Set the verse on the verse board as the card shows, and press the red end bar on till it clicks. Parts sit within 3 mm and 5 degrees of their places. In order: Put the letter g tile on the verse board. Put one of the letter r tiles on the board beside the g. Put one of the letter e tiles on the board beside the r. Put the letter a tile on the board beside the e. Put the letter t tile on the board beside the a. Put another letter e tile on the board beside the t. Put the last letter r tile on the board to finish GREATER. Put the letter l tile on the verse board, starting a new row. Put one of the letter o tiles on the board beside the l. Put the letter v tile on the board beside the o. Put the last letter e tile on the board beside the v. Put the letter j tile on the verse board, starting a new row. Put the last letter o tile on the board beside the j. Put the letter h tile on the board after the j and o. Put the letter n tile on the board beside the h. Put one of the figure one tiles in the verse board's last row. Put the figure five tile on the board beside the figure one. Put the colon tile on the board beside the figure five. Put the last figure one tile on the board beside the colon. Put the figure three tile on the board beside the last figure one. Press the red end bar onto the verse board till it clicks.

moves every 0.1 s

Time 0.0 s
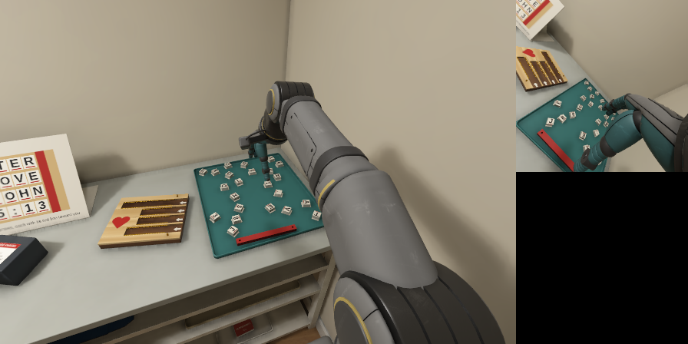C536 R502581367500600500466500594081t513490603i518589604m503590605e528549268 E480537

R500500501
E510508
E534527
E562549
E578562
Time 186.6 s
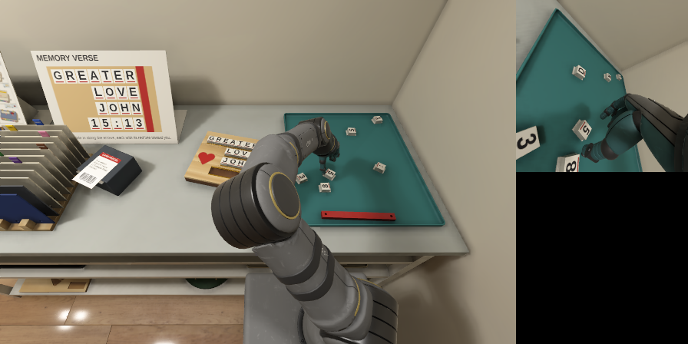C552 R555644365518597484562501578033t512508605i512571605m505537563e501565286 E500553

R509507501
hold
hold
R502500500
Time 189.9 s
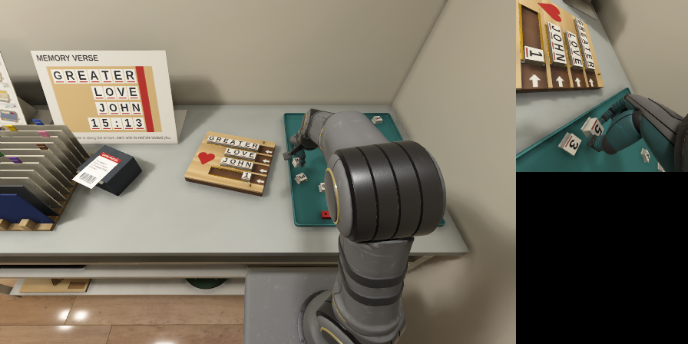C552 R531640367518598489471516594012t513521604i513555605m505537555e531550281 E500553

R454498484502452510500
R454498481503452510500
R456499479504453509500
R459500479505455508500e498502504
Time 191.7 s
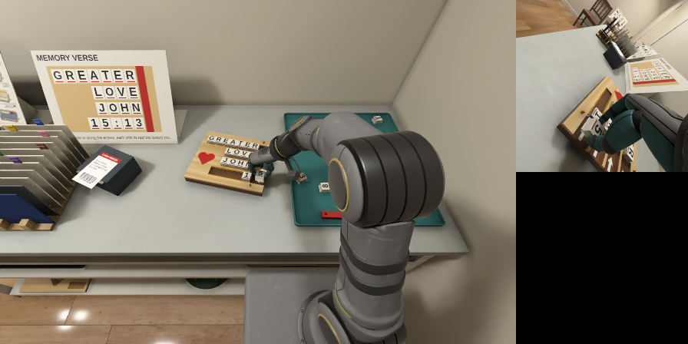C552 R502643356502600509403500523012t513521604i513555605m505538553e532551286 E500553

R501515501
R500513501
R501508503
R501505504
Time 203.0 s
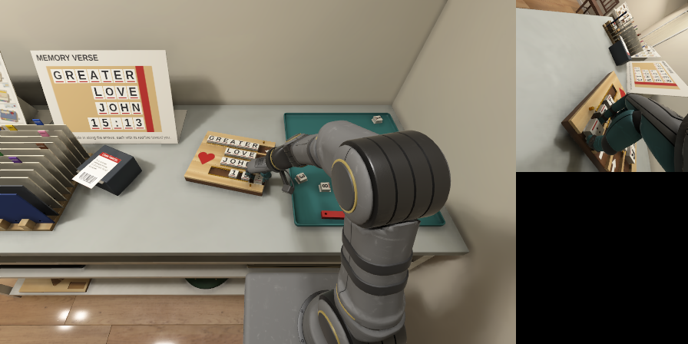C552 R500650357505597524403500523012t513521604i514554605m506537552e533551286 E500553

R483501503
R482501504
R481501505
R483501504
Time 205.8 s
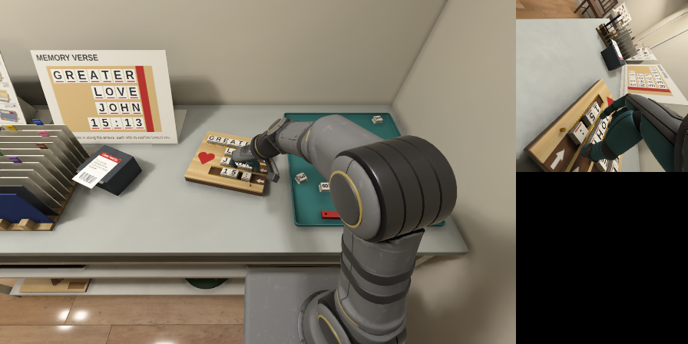C552 R491640359506597524403500523033t513508604i513570605m506536562e532550282 E500553

B500491500
B500476500
B500459500
B500449501
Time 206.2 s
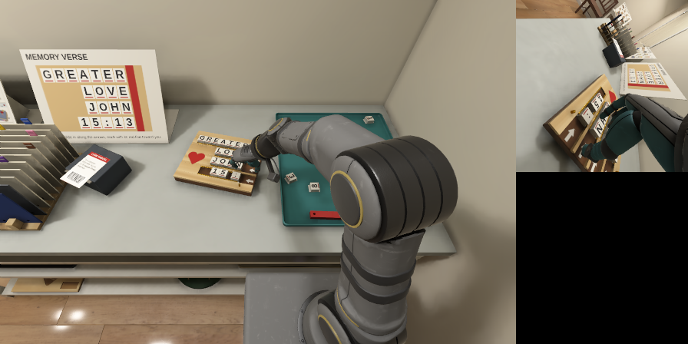C552 R491640358506597524403500525033t513508604i513570605m506536562e528550280 E500553

B501448501
B501456500
B500470500
B500486500
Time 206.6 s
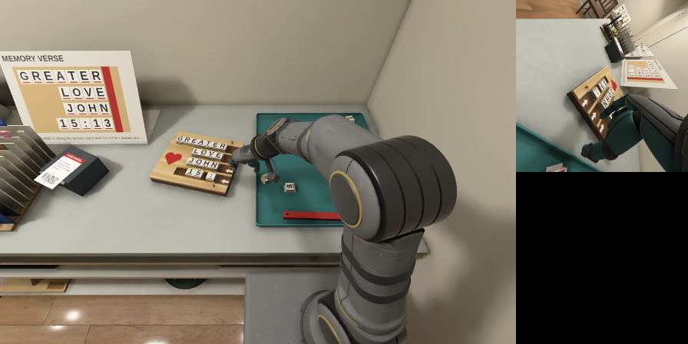C552 R493640361505597524403500523033t513508604i513570605m506536562e533550284 E500553

hold
hold
hold
hold
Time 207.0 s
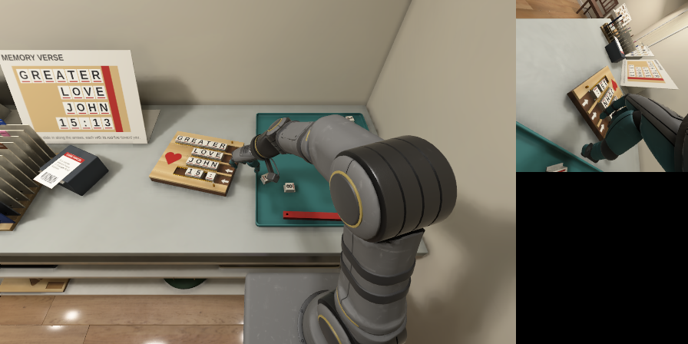C552 R493640361506597524403500523033t513508604i513570605m506536562e534550284 E500553

R505498504498504500500
R510496509496508500500
R521496517492517501500
R531496526488525501500
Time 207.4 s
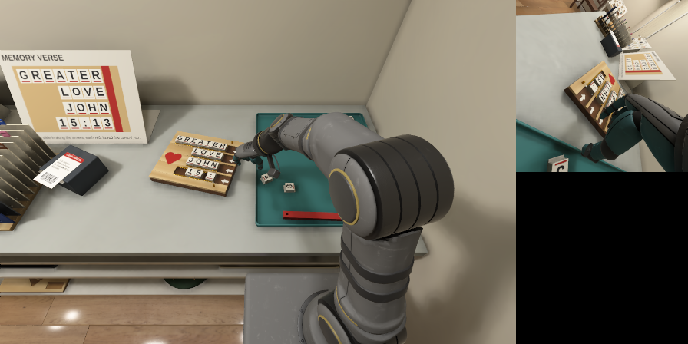C552 R497639364507598518406501533033t513508604i513570605m506536562e534550285 E500553

R543497535484535502500
R551497542482541504500
R557498545482546505500
R560498546483548506500
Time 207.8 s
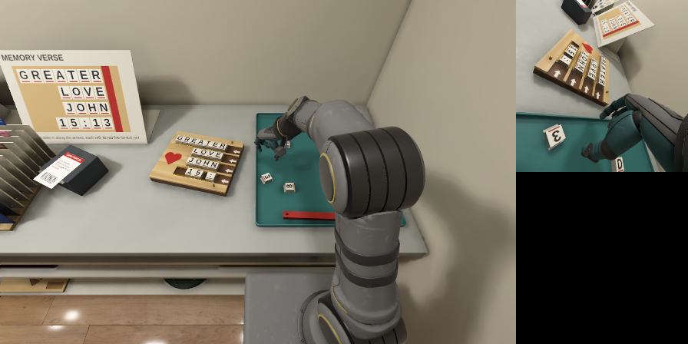C552 R510638374507600498424507565033t513508604i513570605m506536562e533553291 E500553

R562498546486549507500
R563498546488550508500
R563499545491551509500
R563499545494551510500e499524530
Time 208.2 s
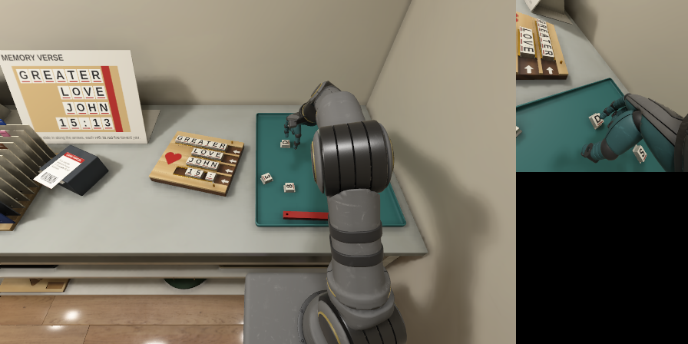C552 R531638390491598482473515595033t513508604i513570605m506536562e532559301 E500553

R563500543497551510500
R563500542501551510500
R563500540504551510500
R562500539507551510500
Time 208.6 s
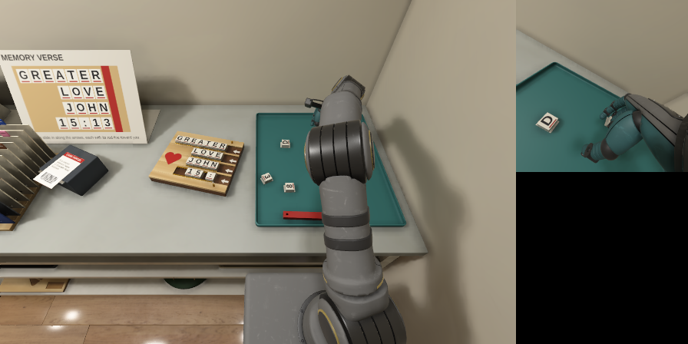C552 R550638403473596492525516595033t513508604i513570605m506536562e532567310 E500553

R562501537511551509500
R561502534513550508500
R561502531516550507500
R559503529518549506500
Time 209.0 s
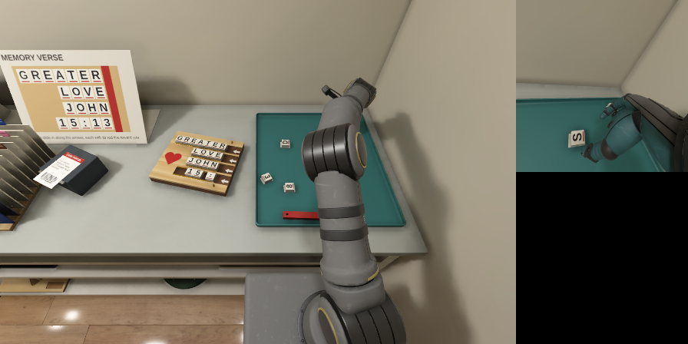C552 R569638415467592521571509570033t513508604i513570605m506536562e533574316 E500553

R556508526520547505500
R553515524521544503500
R545520520519538502500
R537521516516531500500
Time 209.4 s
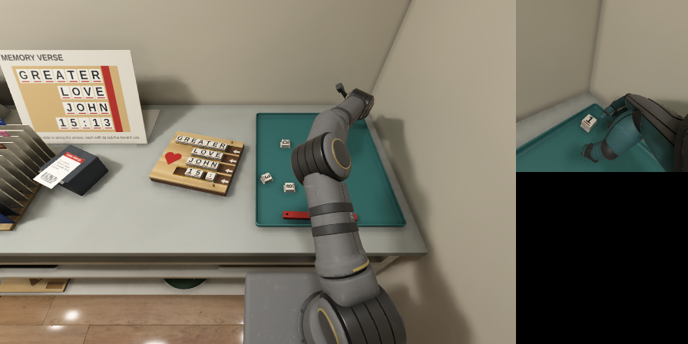C552 R585642423480584551595502532033t513508604i513570605m506536562e531586322 E500553

R526519512512522500500
R518517508508514500500
R511512505
R507508503
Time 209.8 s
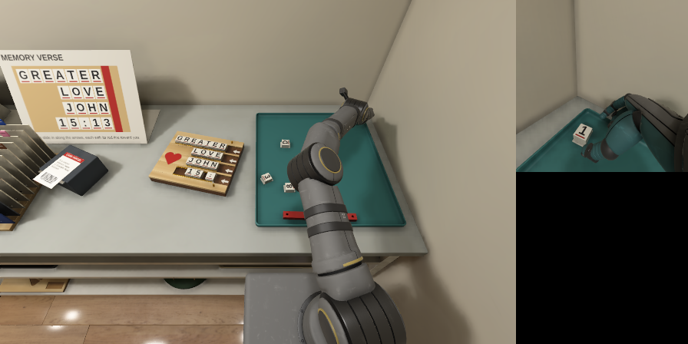C552 R591647426489579560598501517033t513508604i513570605m506536562e531596325 E500553

R503504501
hold
hold
R500500500
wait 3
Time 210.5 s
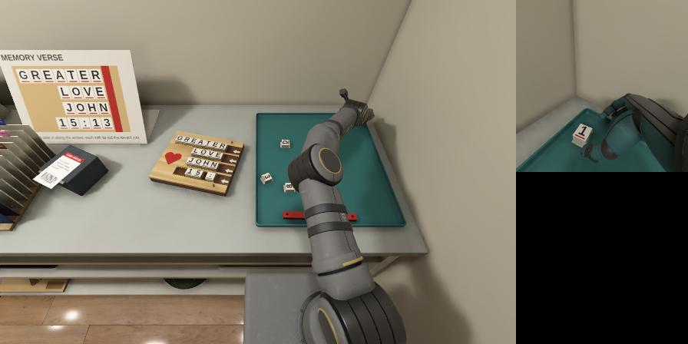C552 R592648427489579561599500517033t513508604i513570605m506536562e531597326 E500553

hold
R500504510t500505500i500495500
R499509519500500499500
R498514522t500505500
R498517517t500504500i500495500
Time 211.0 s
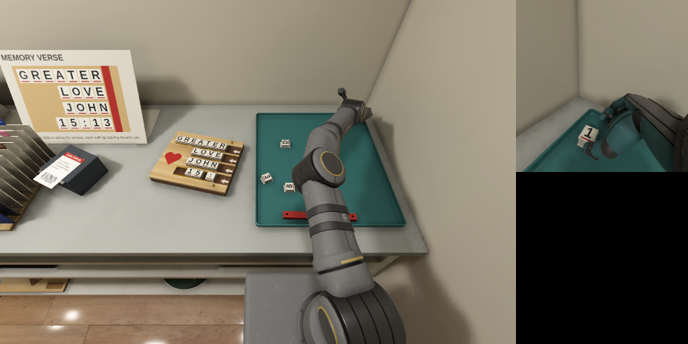C552 R592650431490579561599500517027t513512604i513566605m506536562e535603327 E500553

R498515509501500500500t500504500i500495500
R499511504t500504500
R500507501t500504500i500495500
Rt500504500i500495500
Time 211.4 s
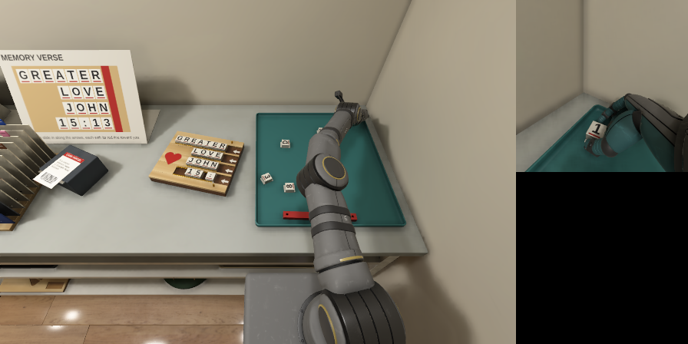C552 R591654433490579561599499517020t513516604i513561605m506536562e537607328 E500553

Rt500504500
R501500500499500500500t500504500i500495500
R501499500t500504500i500495500
R501497500t500504500i500495500
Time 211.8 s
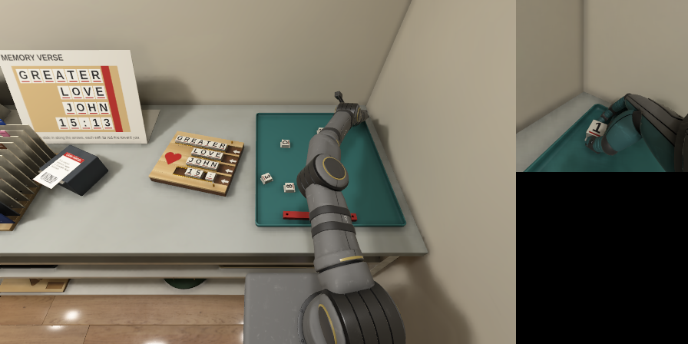C552 R591655433490579561599500517014t513519605i513556606m506536562e538607328 E500553

R500489500t500503499i500497499
R500480499t500508498i501493497m500500498
R498473496499497501500t501512497i502489496m500500497
R496470490497493502500e491471495
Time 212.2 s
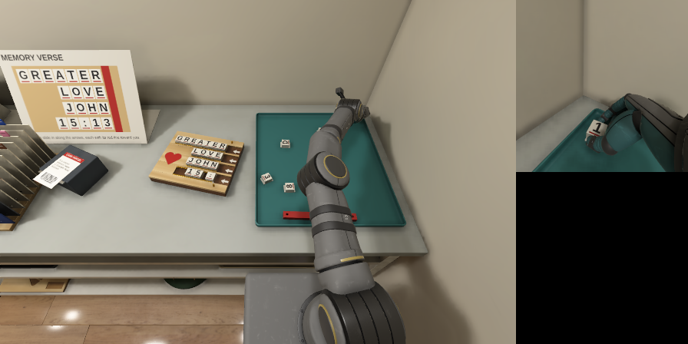C552 R591650433490579560599500517013t513520604i513555605m506536561e537605328 E500553

R492471480494485504500t501512497i501489497m500500497
R487473469491478506500m500500497
R480477456488469509500
R473481446488463511500
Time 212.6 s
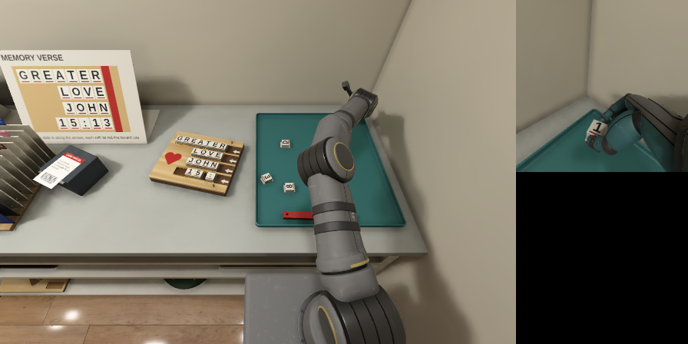C552 R588642425475583550593507535012t513521604i513555605m506536557e536588324 E500553

R469486438490459511500i502488497m500500497
R466489434493459510500
R466494431497459509500e521451460
R466497431501461507500
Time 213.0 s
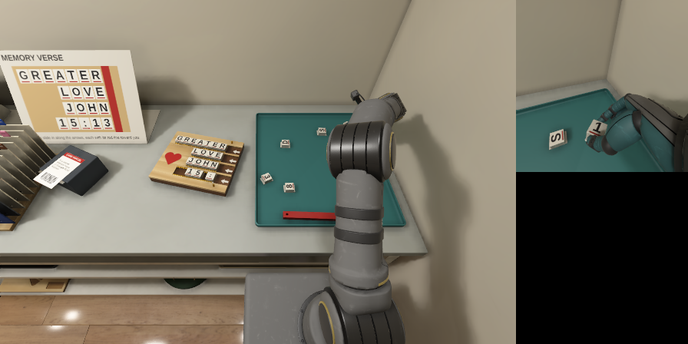C552 R578639407452583529573519565012t513521604i513555605m506536555e543568312 E500553

R469500432504463506500m500501499
R471501435506465504500
R475502444506470503500
R480502454505476502500
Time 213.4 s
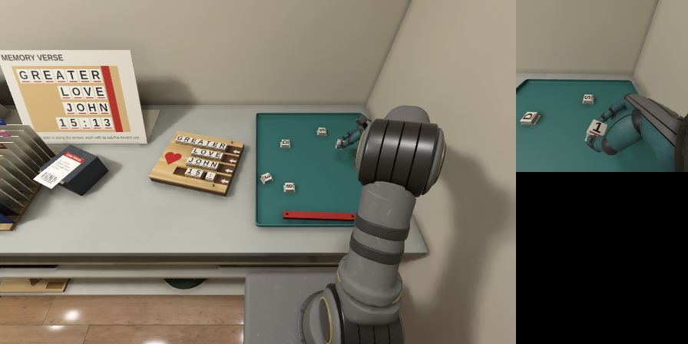C552 R567638383439579509538518591012t513521604i513555605m506537553e547558301 E500553

R486503468504483501500
R492504480502489500500
R497504490
hold
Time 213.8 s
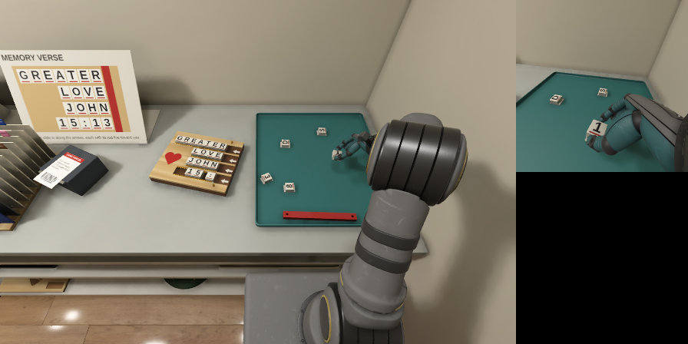C552 R563639375438578503524515596012t513521604i513555605m506537553e549556297 E500553

R500501498
hold
hold
hold
hold
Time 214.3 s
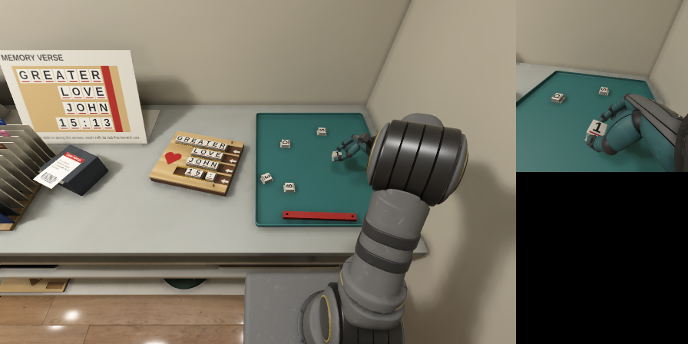C552 R563640374438578502522515596012t513521604i513555605m506537553e549556297 E500553

B499505500
B497515500
B496526500
B494537500
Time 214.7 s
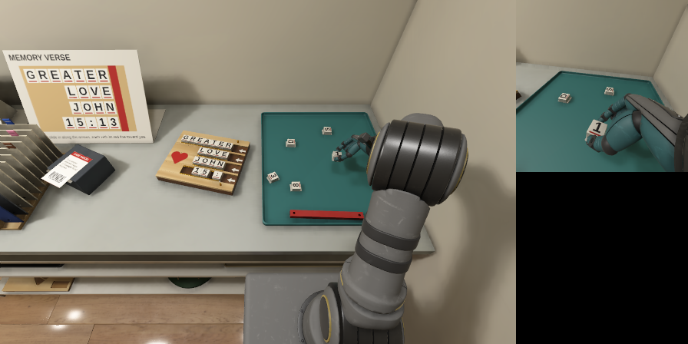C552 R558638374438578503524515596012t513521604i513555605m506537553e544554298 E500553

B492546500
B490554500
B490561500
B489566500
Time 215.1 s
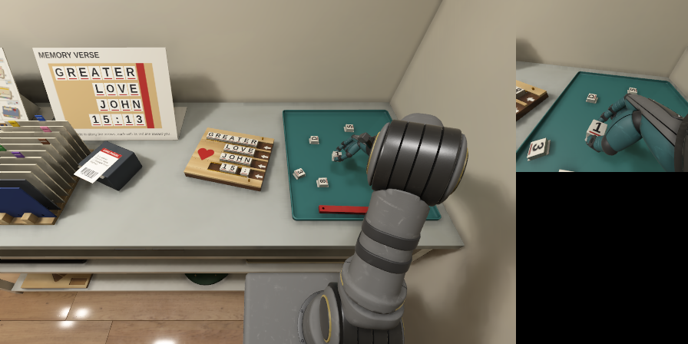C553 R557644375438578503524515596012t513521604i513555605m506537553e545560299 E500553

B488569500
B488570500
B488570500
B488568500
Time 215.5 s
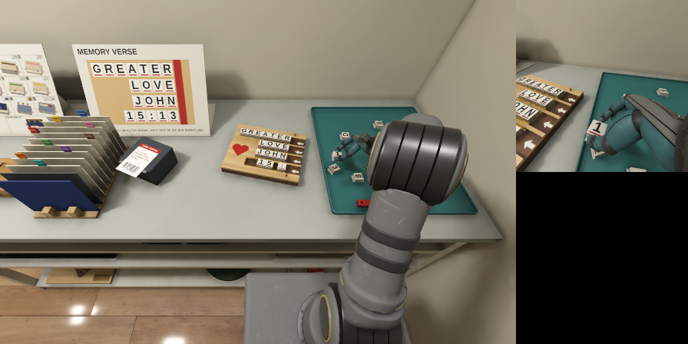C553 R556637372438578503524515596012t513521604i513555605m506537553e544553296 E500553

B489563500
B490557500
B492549500
B493540500
